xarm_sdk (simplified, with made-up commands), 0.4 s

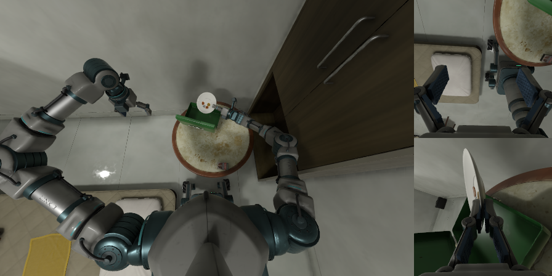R 733 -90 627, 66 69 -30, 28 -60 -75, 3. L 508 280 936, 0 0 -100, 0 -100 0, 96. Camera 180 -2 1460, 36 -2 -93, -6 -100 0
right.set_servo_cartesian([732.7, -89.7, 626.9, -111.9, -35.9, -30.6])
right.set_gripper_position(25)
left.set_servo_cartesian([507.8, 280.4, 935.9, 180.0, 0.1, 0.0])
left.set_gripper_position(850)

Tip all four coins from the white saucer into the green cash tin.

right.set_servo_cartesian([729.2, -79.2, 637.8, -121.4, -50.3, -16.4])
right.set_gripper_position(0)
left.set_servo_cartesian([507.6, 280.4, 935.9, 180.0, 0.1, 0.0])
